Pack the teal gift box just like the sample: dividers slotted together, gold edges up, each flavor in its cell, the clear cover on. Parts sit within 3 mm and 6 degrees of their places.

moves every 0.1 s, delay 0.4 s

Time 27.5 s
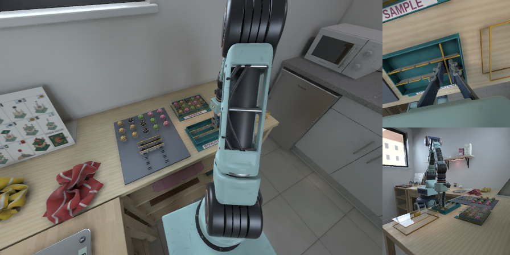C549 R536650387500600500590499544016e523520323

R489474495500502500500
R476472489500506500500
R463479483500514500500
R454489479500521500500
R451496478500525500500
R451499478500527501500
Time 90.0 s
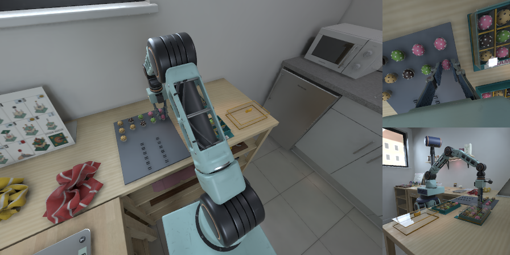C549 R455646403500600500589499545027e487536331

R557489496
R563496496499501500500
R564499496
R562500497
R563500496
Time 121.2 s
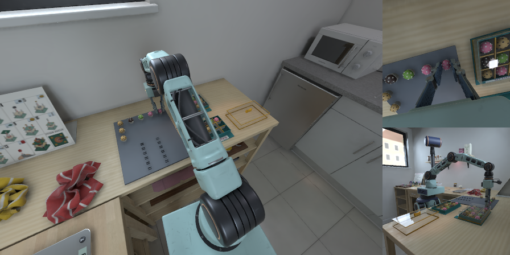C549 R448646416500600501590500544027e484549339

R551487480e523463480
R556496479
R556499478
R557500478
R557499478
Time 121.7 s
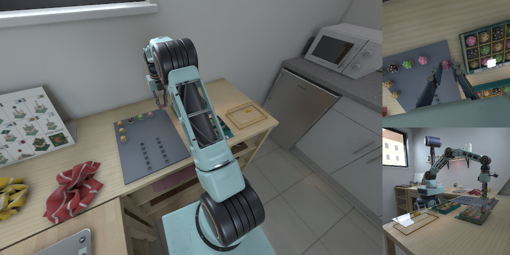C549 R464634410500600501590500544027e492533331

R556499478498500499500
R556500478
R555500479
R555500479
R554502479
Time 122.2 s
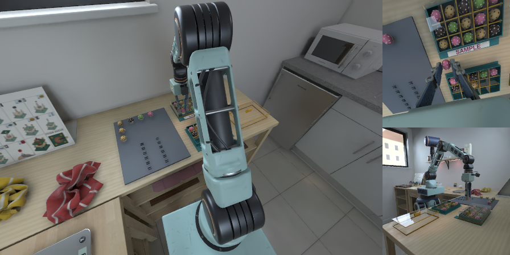C549 R492633400500600501590500544027e507520322

R549504481
R537508486
R524511491
R511510496
R503507499
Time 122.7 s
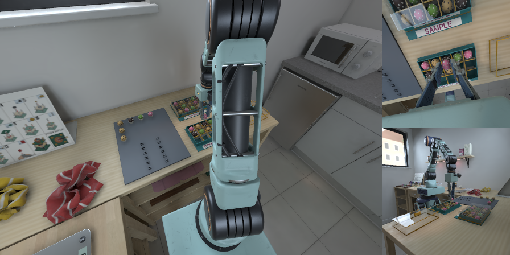C549 R524634387500600501590500544027e518514314

R499505500
R499504500
hold
hold
hold
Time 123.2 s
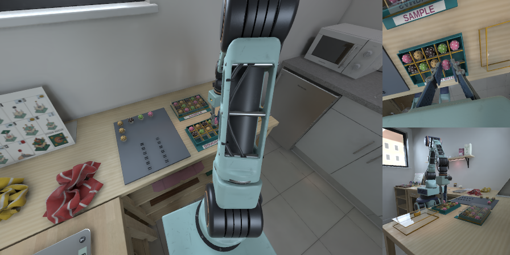C549 R531639385500600500590500544027e521515316

R500507500
R501514500
R500514500
R500509500
R500505500
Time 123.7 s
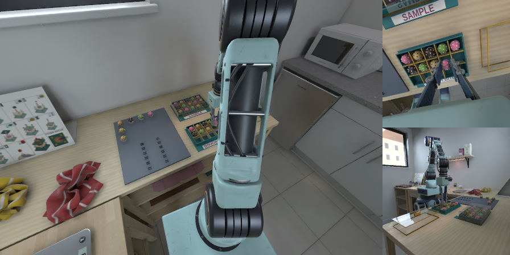C549 R531640385500600500590500544027e521515317

hold
hold
R500499500
hold
hold
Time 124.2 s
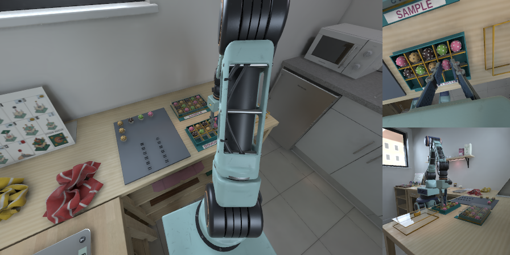C549 R531645385500600500590500544027e521517319

R500500500500500500507
hold
hold
hold
R499495500
R498485500
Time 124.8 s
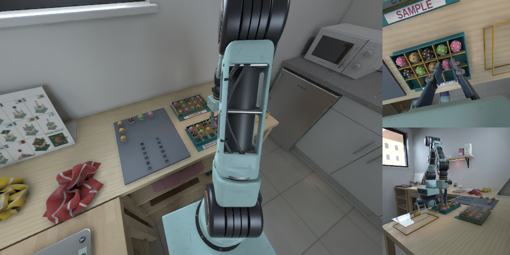C549 R531645385500600500590500544033e521517319

R487478498
R468478494
R451484491
R443492490
R440497490
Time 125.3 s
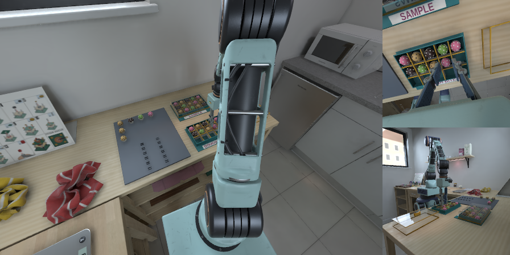C549 R529639385500600500590500544034e520515316

R439499489
R439501489
R439501489500499501500
R438500490
R439500490
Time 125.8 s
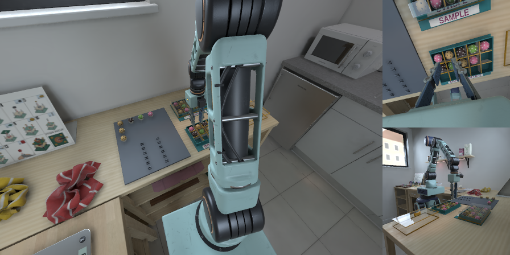C549 R498635379501600500590499544034e509512309

R439500490
R438501489
R439500490
R438500490
R439500490
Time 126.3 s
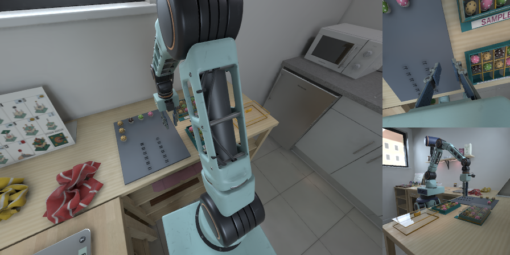C549 R461635372501600500589499545034e497514309

R439501490
R439502490
R442503490
R452506491
R466510494
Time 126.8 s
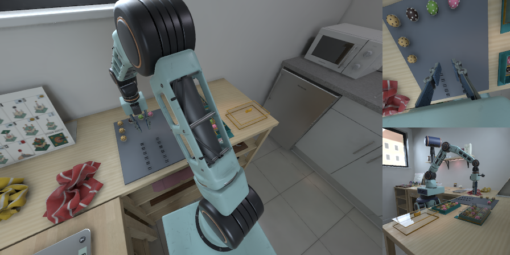C549 R430635367501600500589499545034e481522310

R480511497
R493509499
R499506500
R501504500
hold
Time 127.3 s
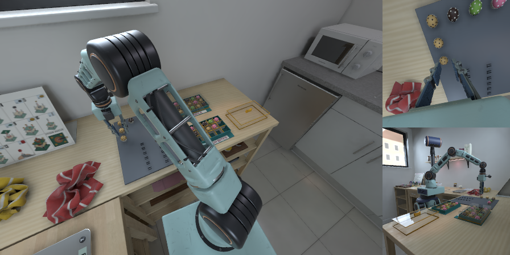C549 R408639363501600499589499545034e469532312

hold
R500500501
hold
hold
hold
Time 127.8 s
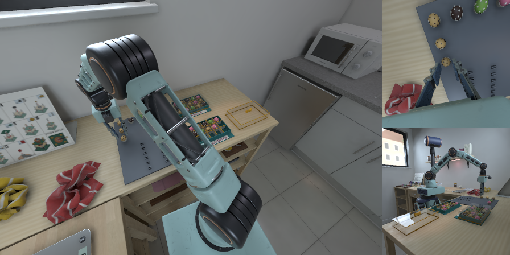C549 R408641363500600500589500545034e468532312

R500507499501500501500
R500514499
R500514499
R500511499
R500506499
hold
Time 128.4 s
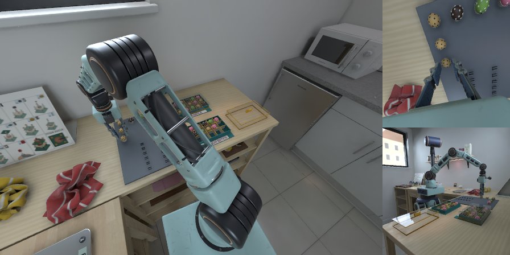C549 R408645363500600501589500545034e468533313

hold
R500500500500501500492
hold
hold
hold
hold
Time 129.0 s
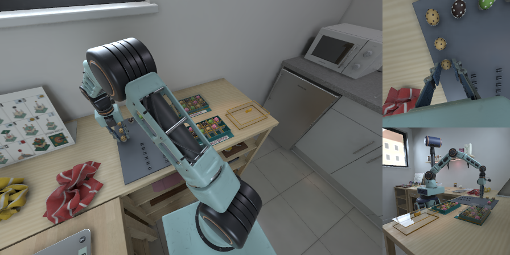C549 R407647362500600501590500545034e467534313

hold
R500490500
R502480501
R514472503
R529471506
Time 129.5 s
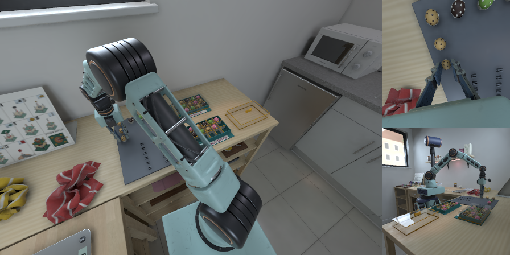C549 R407647362500600501590500544027e467534313

R545478509
R557488511
R561496512
R561499513
R561500512499499499500
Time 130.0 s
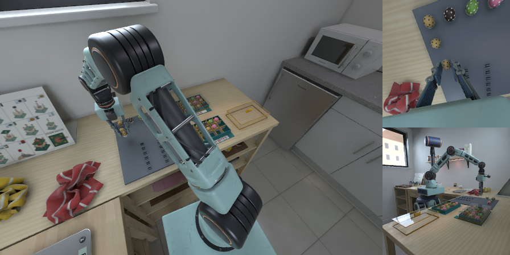C549 R416635364499600501590500544027e477524310

R561500512
R562500512
R562500512
R561500512
R561500512
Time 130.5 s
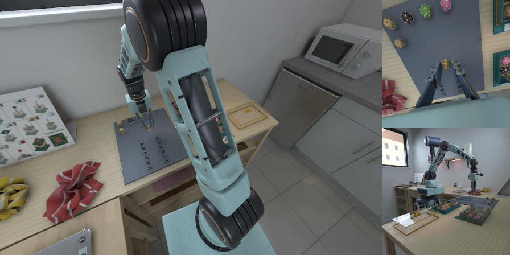C549 R449633371499600500589501545027e494516309

R562500512
R561500512
R561500512
R561500513500500498500
R560500513
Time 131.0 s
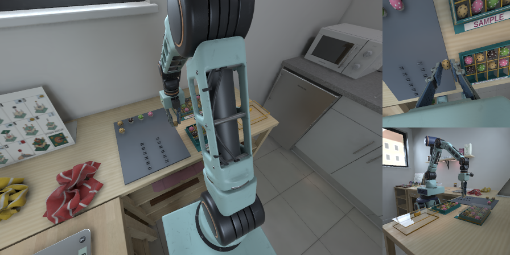C549 R483633378499600500589501545027e507512309

R561500512
R558501511
R555504511
R541508509
R526511505
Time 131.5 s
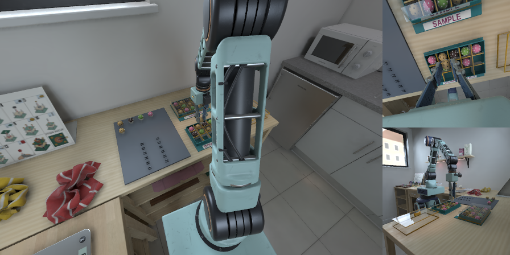C549 R517633385500600500589500545027e518513313

R512510503500500499500
R503508501
R500505500
R499503499
hold
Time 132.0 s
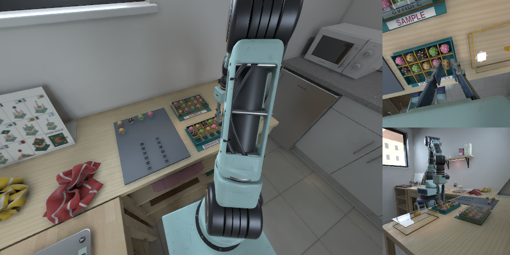C549 R540637390500600500589500545027e525517319

hold
hold
R501508500
R502514499
R501514499
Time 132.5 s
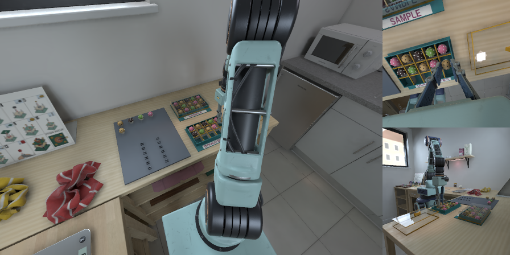C549 R540639390501600500589499545027e525517319

R500509500
R500505500
hold
hold
hold
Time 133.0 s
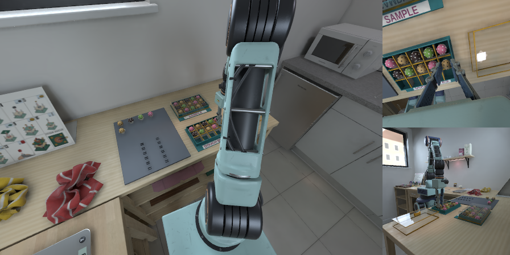C549 R541644389501600500589499545027e525519322

R500500500500500500507
hold
hold
hold
R499495500
R498485500
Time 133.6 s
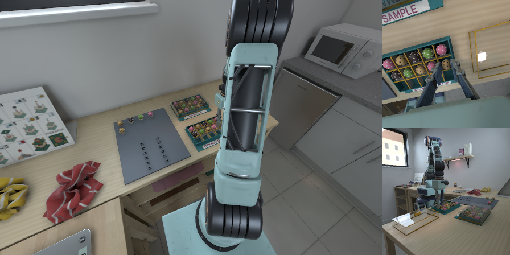C549 R541645389501600500589499545034e525519322

R487478499
R468477498
R451483495
R442491494
R439497494
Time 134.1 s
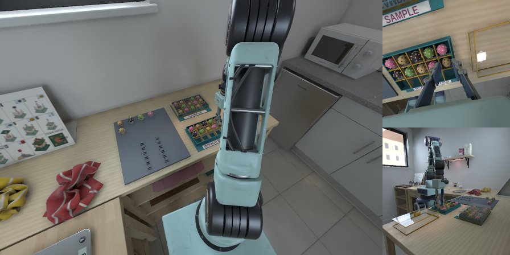C549 R540641389501600500589499545034e524517319

R438500495
R436500494500500501500
R437500494
R437500495
R437501495
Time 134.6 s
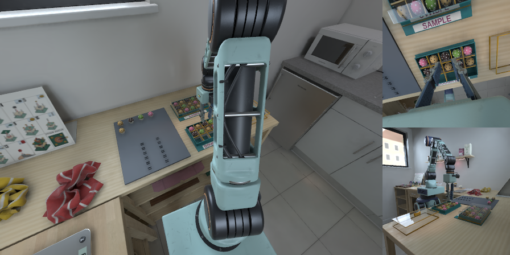C549 R508635386501600500589499545034e512514314

R437501494
R438500494
R437500495
R438500495e471512502
R438500494e470513501
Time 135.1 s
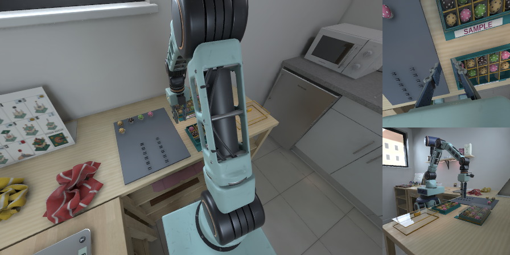C549 R476635383501600500589499545034e499517314

R437500494
R436501495500501501500
R438501495
R438501495
R440503495501500501500
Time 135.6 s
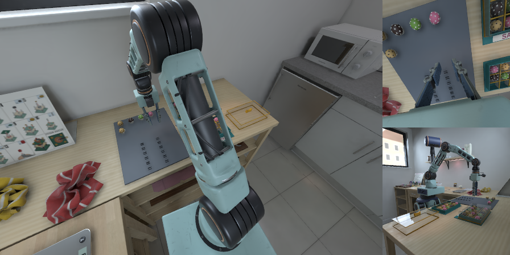C549 R441635380501600500589499545034e483524316

R451507495
R465510496
R480511499
R492509500
R499506500
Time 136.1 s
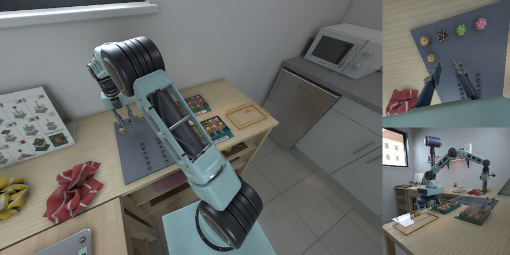C549 R408636376501600500590499544034e466539318

R501504500
hold
hold
hold
hold
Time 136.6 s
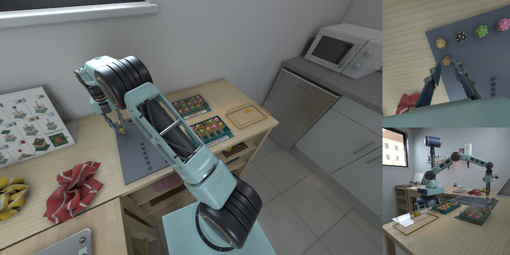C549 R401640376500600500590500544034e462544319

R500508500
R501515500500499500500
R501515501
R500511501
R500505500
hold
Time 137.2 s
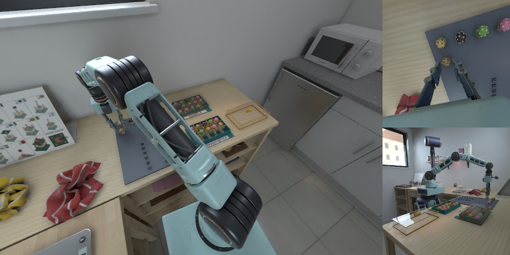C549 R401644376500600500590500544034e462545319

R500500500
hold
R500500500500500500491
hold
hold
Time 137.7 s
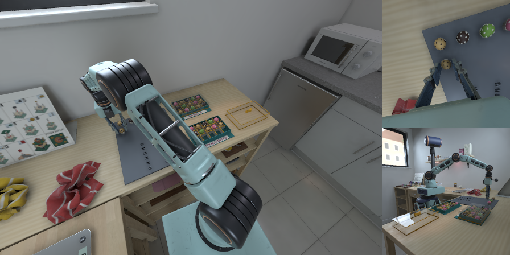C549 R401647376500600500589500545034e462546320

hold
hold
hold
R500491500
R502481500
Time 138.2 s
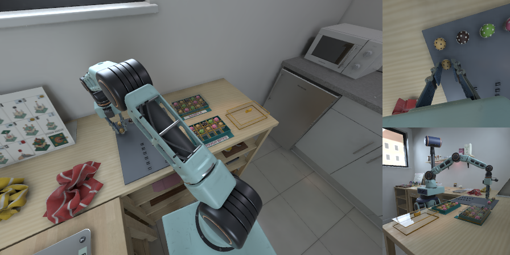C549 R401647376500600500589500545028e462546320

R513472498
R528470496
R545477494
R557488492
R562496491
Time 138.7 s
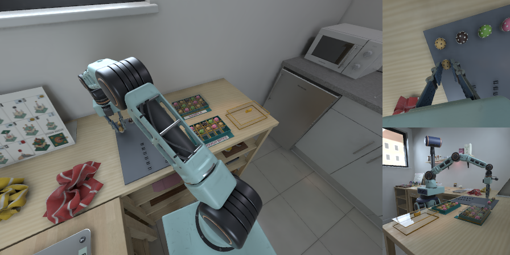C549 R402641376500600500589500545027e464541318

R562499491
R562500491
R562500491
R562500491
R561500491
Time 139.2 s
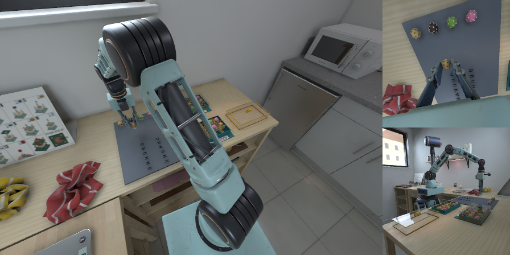C549 R429633372499600501589500545027e483521311

R561500491
R562500491
R561500491
R561500491
R560501491
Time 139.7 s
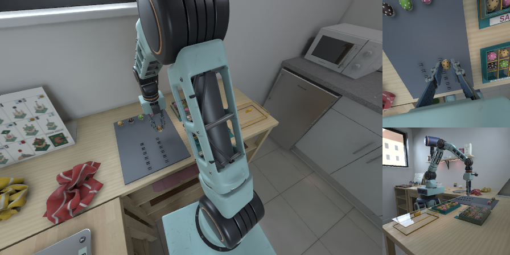C549 R467633367499600501589500545027e500511303

R554504492
R541508494
R526510497
R513511499
R504509500
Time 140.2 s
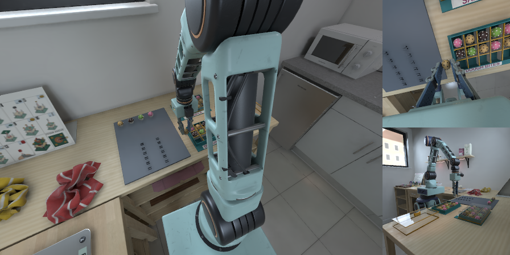C549 R500634362499600501589500545027e512506296

R500505500
R499502500
R499501500
hold
hold
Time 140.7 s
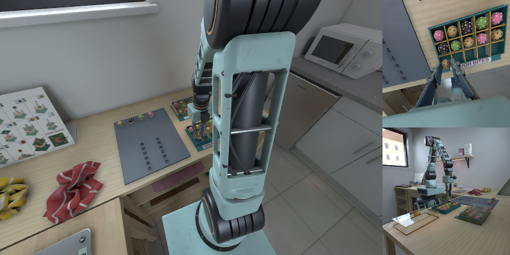C549 R507639361500600500589500545027e513507298

R501508500
R502515500
R502514500
R501509500
R500505500
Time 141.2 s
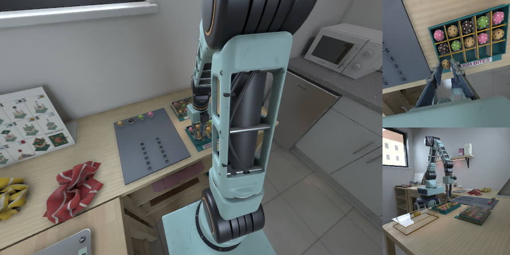C549 R507639362500600501589500545027e513507300

hold
hold
hold
R500500500500500500507
hold
